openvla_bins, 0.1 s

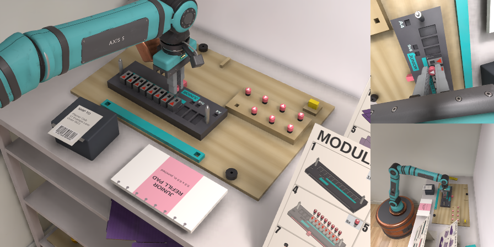R -23 -93 1359, 1 70 71, -63 56 -54, 14. Camera 1820, -1 -70 -71

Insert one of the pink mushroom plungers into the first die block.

128 130 129 128 127 127 21
